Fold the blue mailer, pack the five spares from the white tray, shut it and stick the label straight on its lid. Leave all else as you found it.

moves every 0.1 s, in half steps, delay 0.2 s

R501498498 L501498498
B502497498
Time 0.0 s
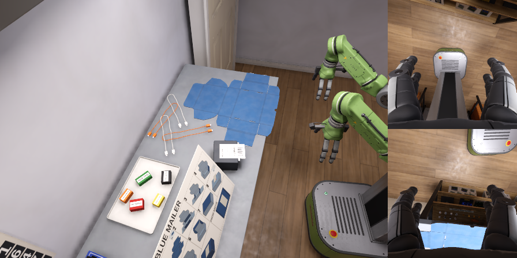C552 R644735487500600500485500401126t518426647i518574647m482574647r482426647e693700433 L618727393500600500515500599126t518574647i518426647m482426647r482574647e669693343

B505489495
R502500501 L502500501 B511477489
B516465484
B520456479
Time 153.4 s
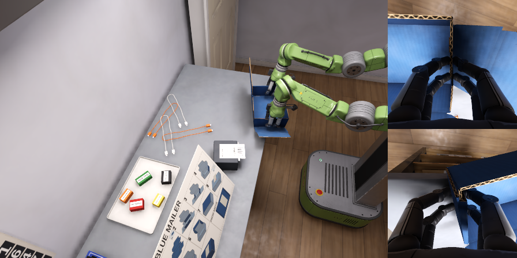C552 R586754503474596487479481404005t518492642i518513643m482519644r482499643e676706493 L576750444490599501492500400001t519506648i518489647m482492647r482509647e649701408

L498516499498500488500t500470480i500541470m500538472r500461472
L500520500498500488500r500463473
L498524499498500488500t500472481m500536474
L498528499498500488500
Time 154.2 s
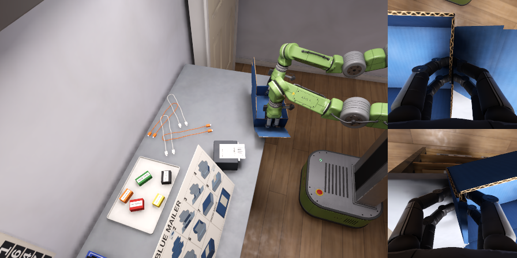C552 R586754503473595487479481404005t518492642i518513643m482519644r482499644e676706493 L576752445502600500492501400000t518503646i518491646m482494644r482506645e642697410

L500530496498500495500
L500530496
hold
Rt500507497i500484494m500478492r500521488
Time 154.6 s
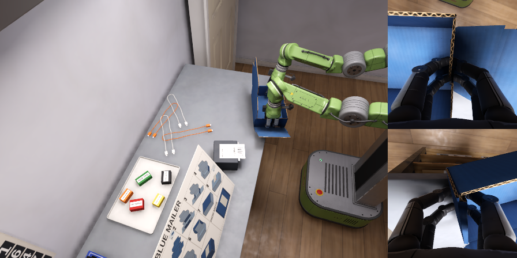C552 R586754503473595487478481404005t518492642i518513643m482519644r482499644e676706493 L576753445503600500492500400000t517503646i518491646m482494644r482506645e642697410

Rt500515491i500472485m500467483r500531477 L500526496
Rt500516491i500471484m500465482r500533476 L500520496
R503520499i500471483m500465481r500533475 L500516496
R503524499 L500512496
R503526499
R503530497
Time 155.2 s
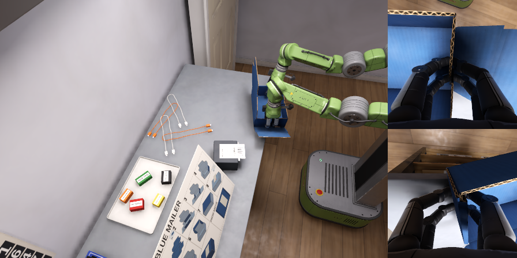C552 R586754503473596487479481404003t518493641i518512643m482519644r482500643e676706493 L576752445504600500492500400000t518503646i518491646m482494645r482506645e641696410

R503532497
R503536499
hold
hold
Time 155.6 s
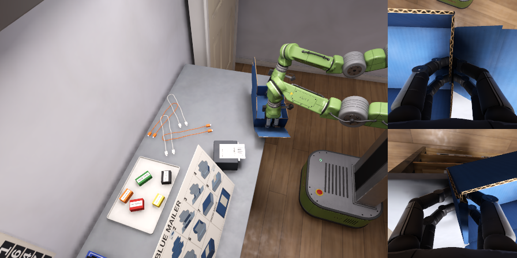C552 R586754503473595487479481404003t518493641i518513642m482519644r482500643e677706493 L576752444504600500492500400000t518503646i518491646m482494645r482506645e641696410

L501508498t501479487i500532481m500529482r500471482
L500502500t500492496i500512495m500511495r500489495
L502502501498500504500t500501500i500500501m500501500r500500501
L502500501500500511500t500501500i500499500m500499500r500501500
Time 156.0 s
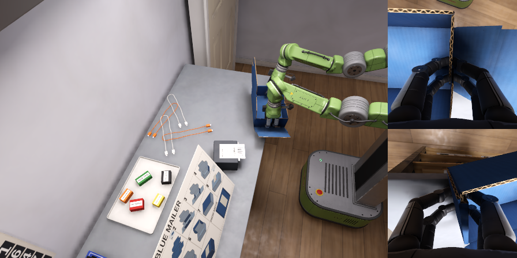C552 R586754503473595487479481404003t518494641i518513642m482519644r482500643e677706493 L576752444504600500492500400000t518503646i518491646m482494645r482507645e641696410

L504498502500500515500t500501500i500499500m500499500r500501500
R503534497 L503492503502500516500t500501499i500498499m500499499r500501499
L507468503511500515500t500507499i500495499m500495499r500505499
R503532497 L511442500520500515500t500516499i500488499m500487500r500513499
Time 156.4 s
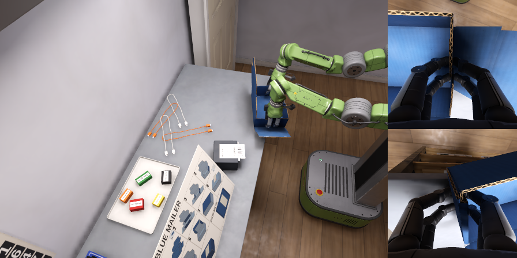C552 R586754503473595487479481404003t518494641i518513642m482519644r482500643e677706493 L577751444495600500492500400001t518506647i518488647m482492646r482509646e647699409

R503530497 L512430498522498514500t501519500i500484500m500482501r500518500
L508434506522498514500t501519501i500482501m500480502r500520502
L489448532529498508500t500513501
L471464559534500501500i500494500r500507500
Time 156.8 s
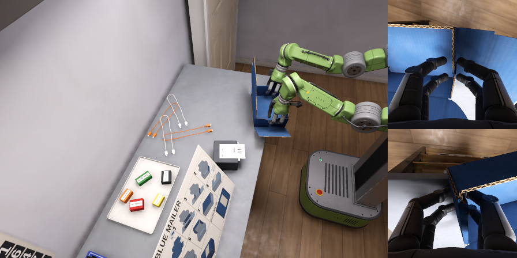C552 R586754503473595487479481404003t518493641i518512642m482519644r482500643e677706493 L579738445484598514493512401030t518522646i518476646m482479646r482522645e655700403

L458476580536500498500t500503500m500497500r500502500
L458484591538500498500
L468494597536500498500
R503528497 L480506598529500497500
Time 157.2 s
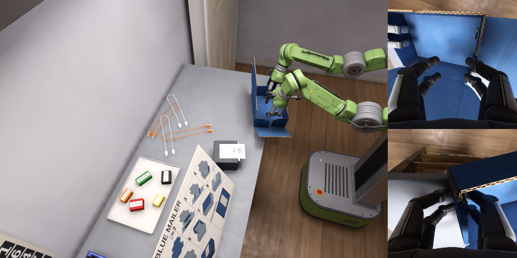C552 R586754503473595487479481404003t518493641i518512642m482519644r482500643e677706493 L573731459482591536493536407048t518532647i518468646m482468647r482532646e649698405

L494516602525500497500
L502524603522500499500
L505530596520500500500
L504534578515500500500
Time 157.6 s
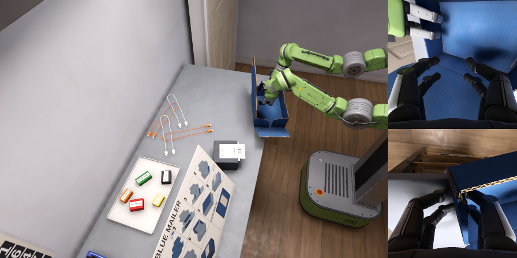C552 R586754503473595487479481404003t518493641i518512642m482519644r482500643e677706493 L570732480484583554494554416048t519532647i518468646m482468647r482532647e645699411

L503538545
L501540518504500502500
L501532503
L500522500
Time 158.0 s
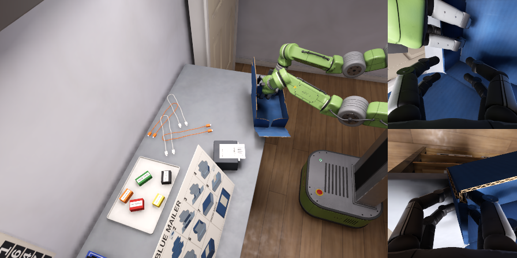C552 R586754503473595487479481404003t518493641i518512642m482519644r482500643e677706493 L571738494484578561494561421048t519532647i518468646m482468647r482532647e645701414

L498514499
L498514499
L498516499
L498520499
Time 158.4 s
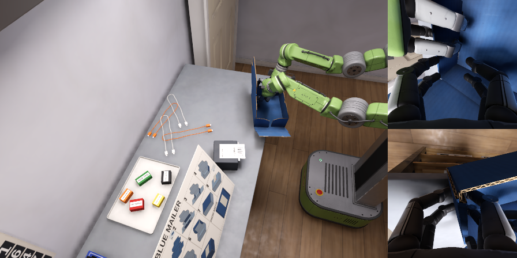C552 R586754503473595487479481404003t518493641i518512642m482519644r482500643e677706493 L571742494484577561493561421049t519532647i518467646m482468647r482532647e645703414

L498522499i500504501
L498524499
L500522500i500508501
Li500510501
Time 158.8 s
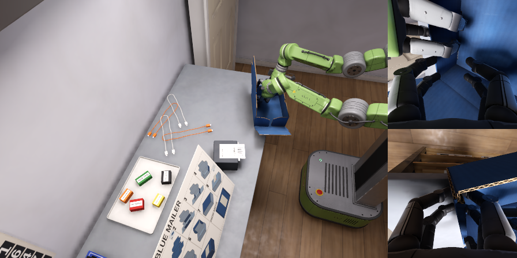C552 R586754503473595487479481404003t518493641i518512642m482518644r482500643e676706493 L571743493484576563493562422054t519532647i518462646m482468647r482532647e645703413

Li500512500
Li500513500
Li500515500
Li500516500
